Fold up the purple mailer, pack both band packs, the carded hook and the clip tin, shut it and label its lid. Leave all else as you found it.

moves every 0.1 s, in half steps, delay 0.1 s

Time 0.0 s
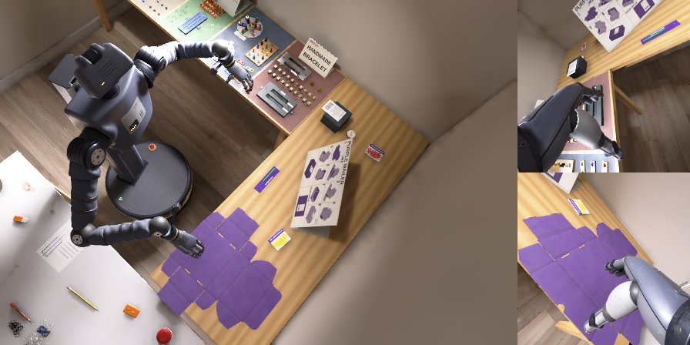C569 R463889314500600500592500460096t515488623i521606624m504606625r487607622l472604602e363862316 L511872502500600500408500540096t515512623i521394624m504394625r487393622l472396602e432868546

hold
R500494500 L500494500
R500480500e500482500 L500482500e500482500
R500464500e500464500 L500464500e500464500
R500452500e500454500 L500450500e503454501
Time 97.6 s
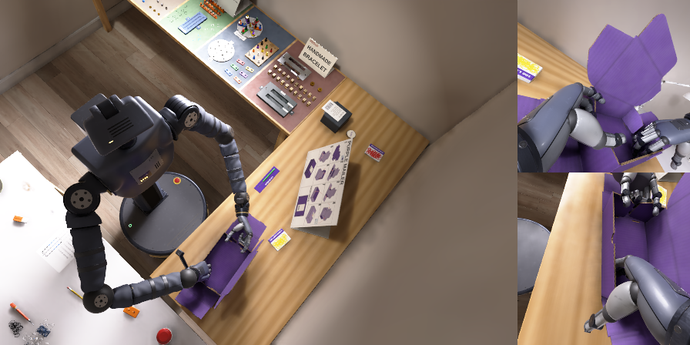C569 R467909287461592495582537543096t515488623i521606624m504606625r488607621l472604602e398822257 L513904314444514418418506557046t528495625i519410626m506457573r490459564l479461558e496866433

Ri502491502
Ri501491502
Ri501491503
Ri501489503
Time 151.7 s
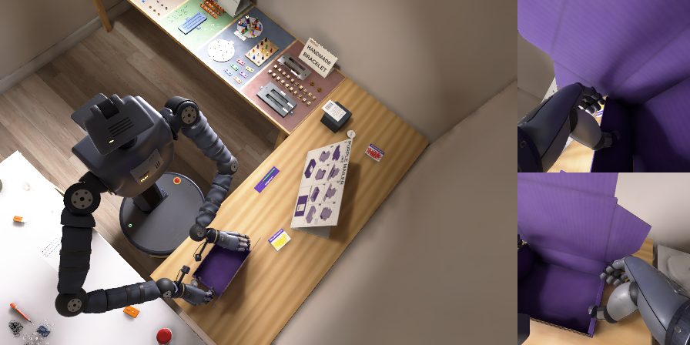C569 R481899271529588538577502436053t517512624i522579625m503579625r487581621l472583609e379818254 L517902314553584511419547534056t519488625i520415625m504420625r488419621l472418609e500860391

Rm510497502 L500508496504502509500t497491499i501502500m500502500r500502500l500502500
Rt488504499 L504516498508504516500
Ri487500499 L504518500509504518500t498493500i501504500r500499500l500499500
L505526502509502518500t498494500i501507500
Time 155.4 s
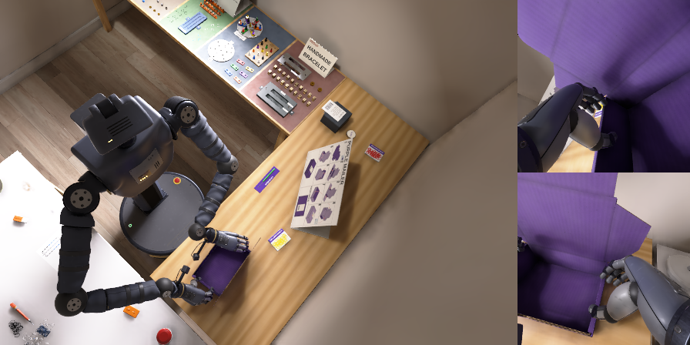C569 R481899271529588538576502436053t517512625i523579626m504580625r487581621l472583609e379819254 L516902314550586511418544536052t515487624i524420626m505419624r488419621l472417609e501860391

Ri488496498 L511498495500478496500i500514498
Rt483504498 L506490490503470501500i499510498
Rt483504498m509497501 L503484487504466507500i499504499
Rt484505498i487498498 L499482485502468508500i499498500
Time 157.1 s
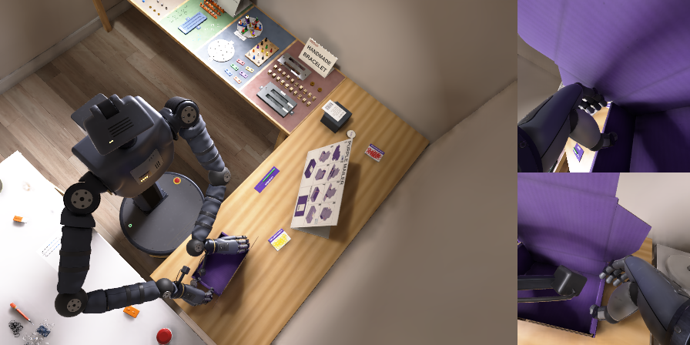C569 R481899271529588538577503436052t515513624i523580625m504580625r487581621l472583609e379818254 L517898312546585525411545511052t515487624i521420626m504419625r488419621l472417609e493858379

R463478494 L506448513e499514521
R444454490m510496500 L512430528496498502500e480532539
R429442489t490502499 L518436549490492503500e472538552
R427444483495502503500t499500501i487497499 L524456562484486504500e478532554
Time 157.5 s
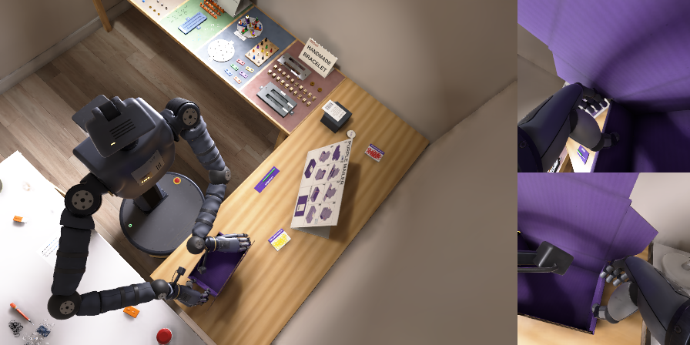C569 R473893271527588540578505437049t505517623i524581625m506580627r487581621l472583609e369810253 L518887314544587523410543510057t525492624i521420626m504419625r488419621l472417609e490863386

R435448477489510510500t508497502i485497499m507498499 L531476563480480505500t486490501e485528550
R459444489487512513500t510496502i496500500m500501500 L527488549475480508500t490491500e487522545
R479444497481516521500i501502500m498502500 L522492543471478510500t498498500e487518536
R487442500476520523500i503502500m497503500 L519494542470478511500
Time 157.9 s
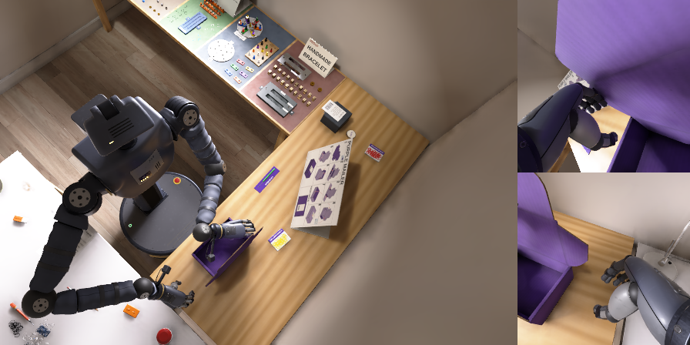C569 R461881267523592531573505432049t512514625i518578625m508578626r487581621l472583609e359803254 L522882325536592514408538490051t514486624i521420626m504419625r488419621l472417609e487868395

R485444501474520524500e522476491 L519496542470478511500t501501500
R477448498474518524500i502501500m498501499 L518498540471478510500
R469456496474518524500m498500499 L516500541471478510500
R468476494479516520500i501500500 L516500541471476510500
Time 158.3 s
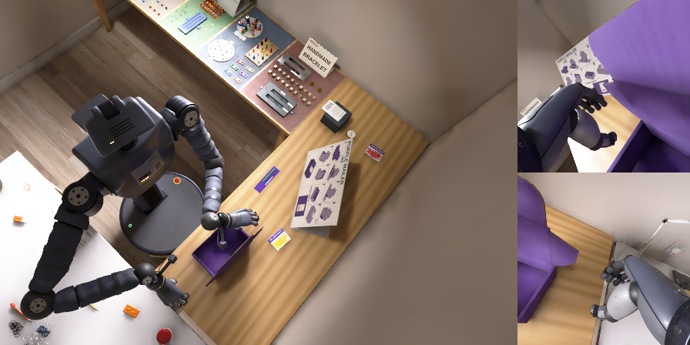C569 R456870266509599511562503422052t514513625i521580625m505580625r487581621l472583609e363799253 L526881334528596498409525468052t515486624i521420626m504419625r488419621l472417609e484871402

R472502494485512514500 L516502541470476511500
R480514496491506509500 L517504538471478513500
R490510498 L517506538472478512500
L519502529478488509500t500501500i500499500m500499500r500499500l501499500
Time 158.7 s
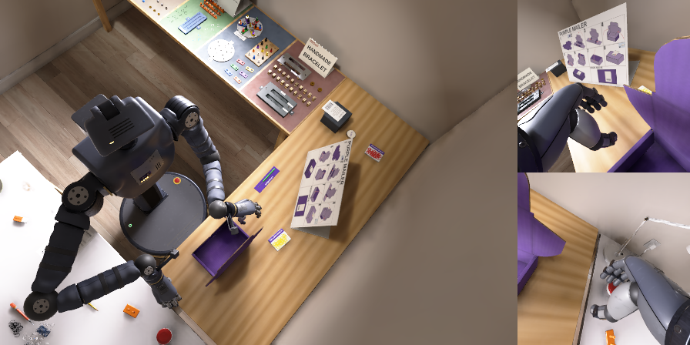C569 R450870265501600501556500417052t514513625i522580625m503580625r487581621l472583609e365799253 L529882342521596480415508449052t515486624i521420626m504419625r488419621l472417609e479874409

L523496511487506504500
Ri499500500 L530492494496522502500t500503500i500497500m500498500r500498500l500498500
L535492485504532500500e542486517
L537492479508538498500t500503500i500497500m500498500r500497500l500497500
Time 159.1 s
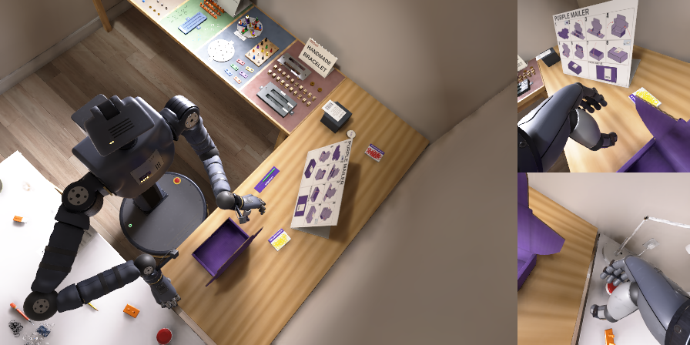C569 R450870265501600501556500417052t514513625i521580625m503580625r487581621l472583609e365799253 L534881343516595471411501454055t515488624i521418626m504418625r488417621l472415609e483873413

L536494478508540498500m500498500r500498500l500498500
L536496478506538499500t501503500i500497500m500497500r500497500l500498500
L537496479506538499500i500498500l500499500
L537498479506538499500t500503500i500497500m500497500r500497500l500498500
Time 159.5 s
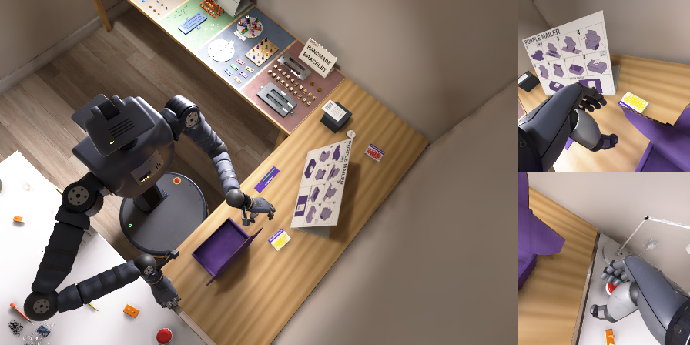C569 R450870265501600501556500417052t514513625i521580625m503580625r487581621l472583609e365799253 L542880338509596474402504482061t515491624i521415626m504415625r488415621l472412609e492870416

L536500478506538499500t500502500
L536504478506538499500t500503500i500497500m500497500r500497500l500498499
L536506478506538499500
L536508478505538497500t500503500i500497500m500497500r500498500l500497499
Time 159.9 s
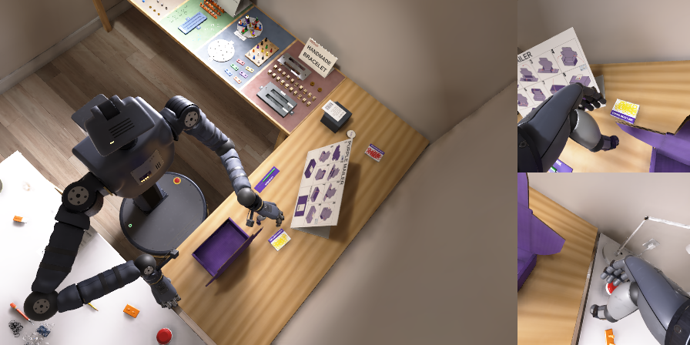C569 R450870265501600501556500417052t514513625i521580625m503580625r487581621l472583609e365799253 L549880333502597477401504510066t515494624i521412626m504412625r488411621l472411609e500865418

L535512480505538497500
L533516481506538499500t500503500i500498500m500497500r500497500l500495498e538474508
L532516479506538499500r500498500
L530520480506538499500t500503500i500497500m500497500r500497500l500497499
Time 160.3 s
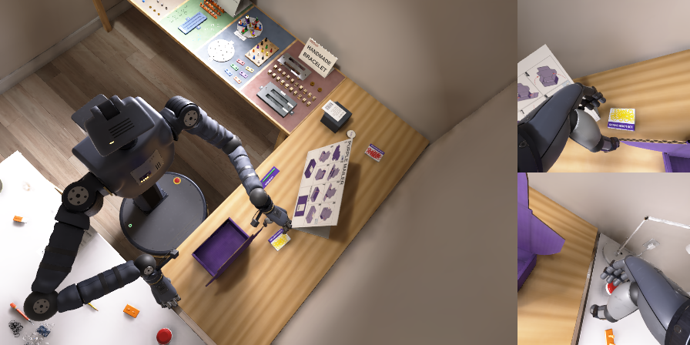C569 R450870265501600501556500417052t514513625i521580625m503580625r487581621l472583609e365799253 L557883329497598483408504538072t515497624i521410626m504409625r487409621l473409609e508860419

L529526481506538499500
L525528483506538499500t500503500i500497500m500498500r500497500l499495498
L523530484506538499500
L521538487504534498500t500504500i500497500m500497500r500496500l500497498
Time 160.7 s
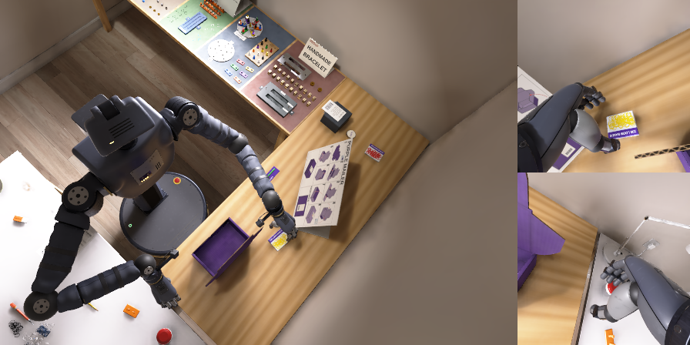C569 R450870265501600501556500417052t514513625i521580625m503580625r487581621l472583609e365799253 L562889325493599489422501563078t515500624i521407626m504407625r487406621l472406608e513855417

L519550488504528498500
L513544491504520498500r500498500
L506522495
L502504499500502500500
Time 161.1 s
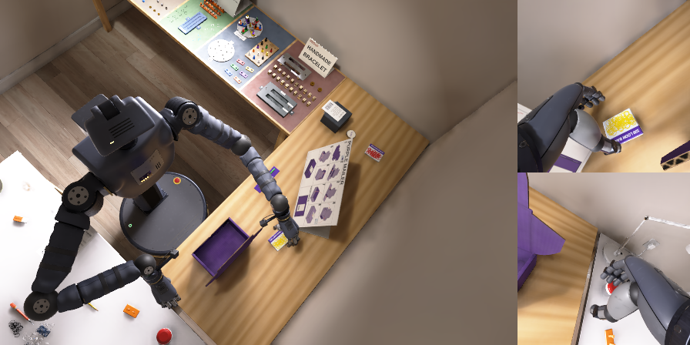C569 R451870265501600501556500417052t514513625i521580625m503580625r487581621l472583609e365799253 L566897323492599493435500576084t515503624i521404626m504404625r487403622l473406607e515854414

hold
hold
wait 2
R499498503 L499498503
R497496504 L497496504
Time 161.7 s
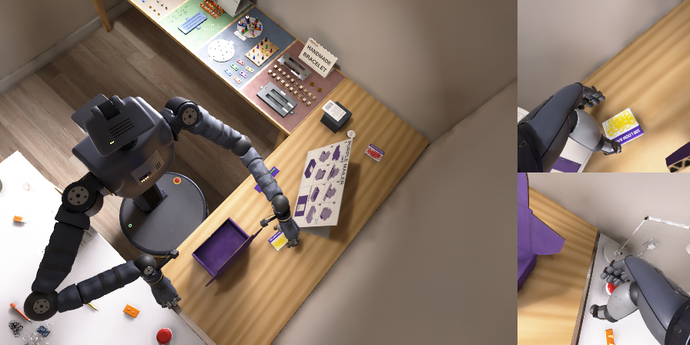C569 R450870265501600501556500417052t514513625i521580625m503580625r487581621l472583609e365799253 L566897323492599493435500576084t515503624i521404626m504404625r487403622l473406607e515854415

hold
hold
hold
L502518504494514505500t500501500i500498500m500498500r500499500l499495498
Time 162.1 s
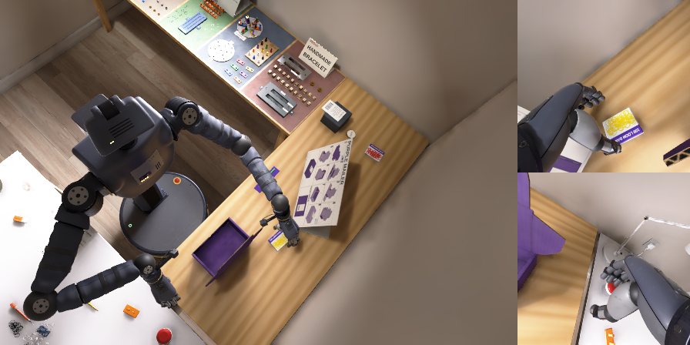C569 R450870265501600501556500417052t514513625i521580625m503580625r487581621l472583609e365799253 L566897324492599493435500576084t515503624i521404626m504404625r487403622l473406607e515854415

L501534506487528509500t500502500i500497500m500497500r500498500
R500500500 L503546510487526509500i500498500l499495498
L502552508489518505500
L499560503495510503500
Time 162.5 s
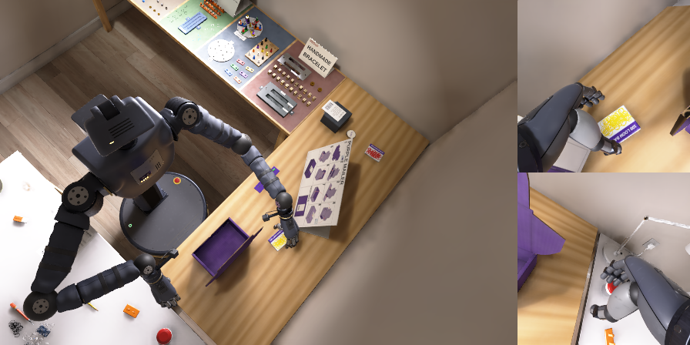C569 R450870265501600501556500417052t514513625i521580625m503580625r487581621l472583609e365799253 L566905325485598488448503586089t515505624i521401626m504401625r487401622l472401605e515854416

L498560501t500499500
L499548498t500494501i500502500m500501500l500501500
L500532500t500499500i500499500m501500500
L500514500i500500499m500501500
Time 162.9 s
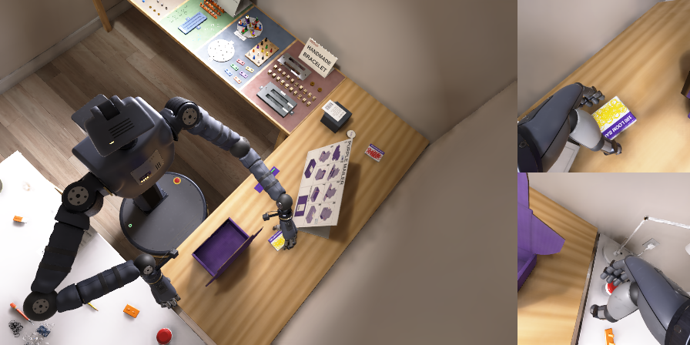C569 R450870265501600501556500417052t514513625i521580625m503580625r487581621l472583609e365799253 L566916325484598487451504587085t515502625i521403626m504402625r487401622l472402606e513855412

Ll500499500
Lt500502500i500501500
Lt500499500i500503501m500503500r500503500l500502501
Lt500496501i500504501m500501500
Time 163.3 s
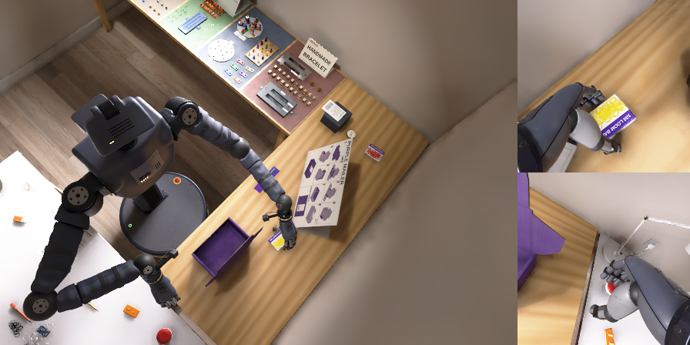C569 R450870265501600501556500417052t514513625i521580625m503580625r487581621l472583609e365799253 L566917325484598487451504587086t515503625i521402625m504402625r487401622l472401605e513855412

Lt500491501i500506501m500502500
Lt500488501i500506500m500502500
hold
Lt500490500i500503500m500502500
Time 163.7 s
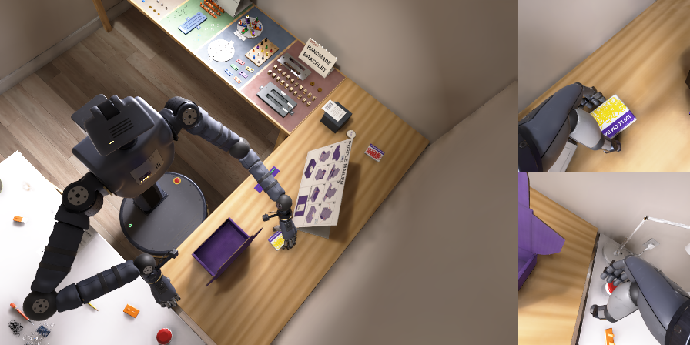C569 R450870265501600501556500417052t514513625i521580625m503580625r487581621l472583609e365799253 L565916325484598487451503587077t515499625i521409626m504405625r487404622l472404606e513855412

Lt500495500m500502500r500503500l500502501
Lt500491500i500503500m500503500r500507500l501506502
Lt500492500
Lt500491500i500504500m500503500r500505500l500505502
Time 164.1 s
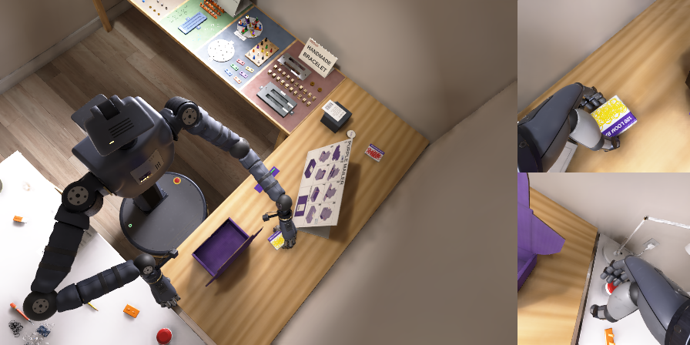C569 R450870265501600501556500417052t514513625i521580625m503580625r487581621l472583609e365799253 L565916325484598487451503587071t516495625i521411626m504408625r487410622l473409608e513855412

Lt500491500i500505500m500503500r500503500
Lt500490500r500503500l500502501
Li500506500m500502500l500502500
Lm500502500r500502500l500502500
Lt500490500
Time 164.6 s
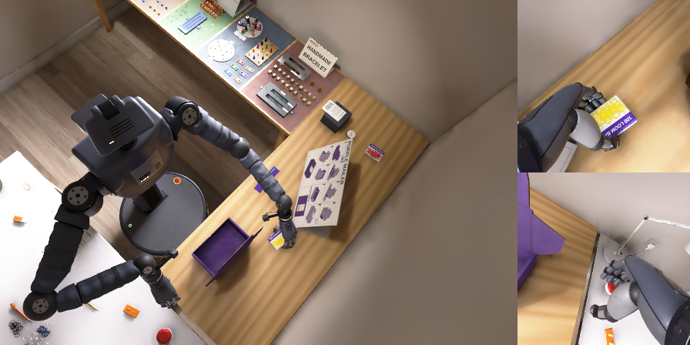C569 R450870265501600501556500417052t514513625i521580625m503580625r487581621l472583609e365799253 L566916325484598487451503587069t516494625i521411626m504411625r487413622l472412609e513855412

Li499506500l500501500
Li499507500m500501500r500501500
L499494498
L499480498t500489500r500501500
L502456499
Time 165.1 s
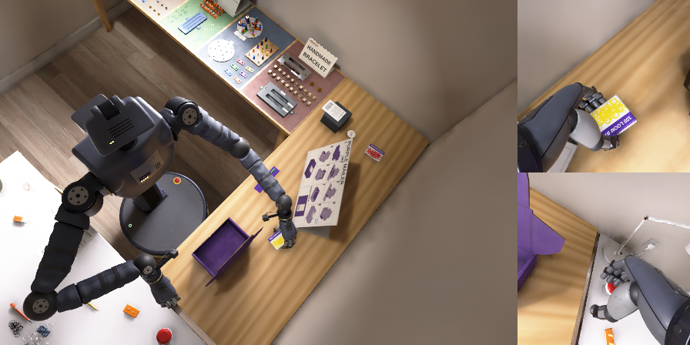C569 R450870265501600501556500417052t514513625i521580625m503580625r487581621l472583609e365799253 L565915325484598487451503587067t515494625i521411626m504412625r488415622l472413609e513855413

L501436502
L501418502
L500410500
L500408500
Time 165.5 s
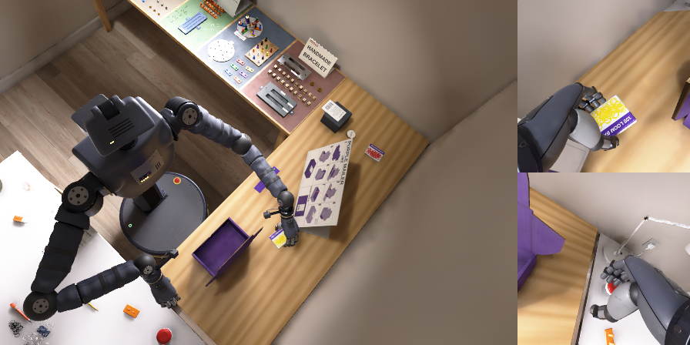C569 R450870265501600501556500417052t514513625i521580625m503580625r487581621l472583609e365799253 L566899325484598487451504587067t515493625i521411626m504412625r488415622l472413609e516852417

L500414500
L500446500
L500480500
hold
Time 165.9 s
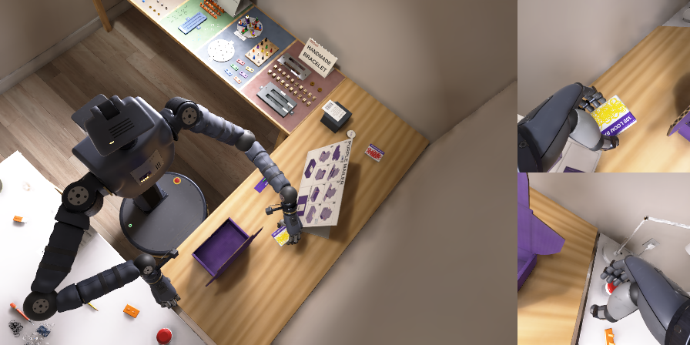C569 R450870265501600501556500417052t514513625i521580625m503580625r487581621l472583609e365799253 L565887325484598487451504587067t515493625i521411626m504412625r488415622l472413609e519850419

hold
L480500539
L455498581t502490500i500509500m500502500r500501500l500501500
L438496596500498500500
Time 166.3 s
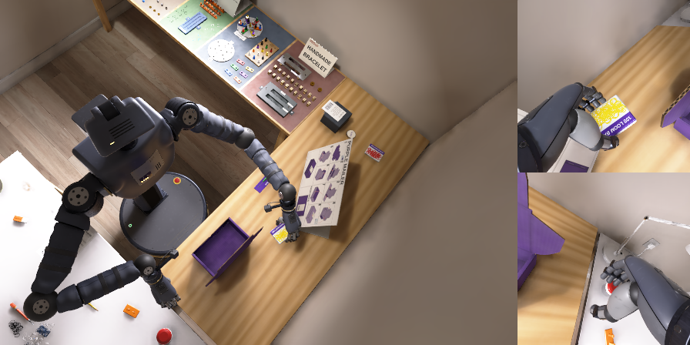C569 R450870265500600501556500417052t514513625i521580625m503580625r487581621l472583609e365799253 L561887333484598487450503587067t515493625i521411626m504412625r488415622l472414609e517851428

L430494587
L419496570499496503500e469492598
L408496553
L398496529501498502500
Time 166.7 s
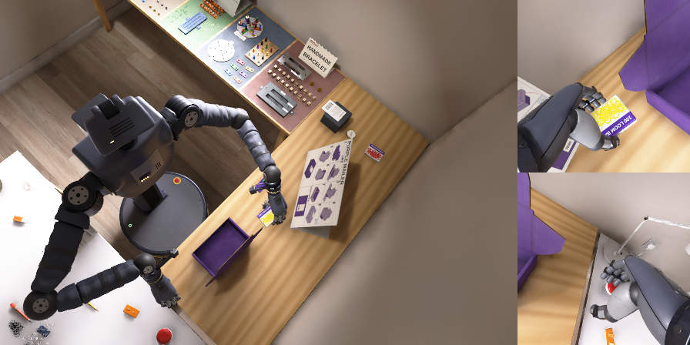C569 R450870265501600501556500417052t514513625i521580625m503580625r487581621l472583609e365799253 L544886348484598486448504585067t516494625i521411625m504413625r488415622l472415609e510850449

L393494505500496500500
L394494480500496500500
L398496462501496502500
L406496447
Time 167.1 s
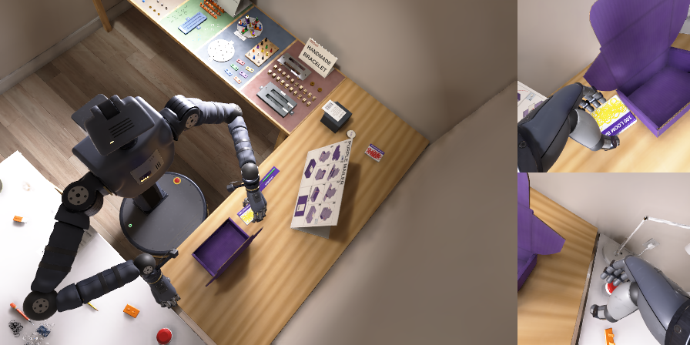C569 R450870265501600501556500417052t514513625i521580625m503580625r487581621l472583609e365799253 L522885345485598485446504584067t516494625i521411625m504413625r488415622l472415609e503856450

L411496435501498502500
L418498427500498500500
L425500421500496500500
L429502417500496500500
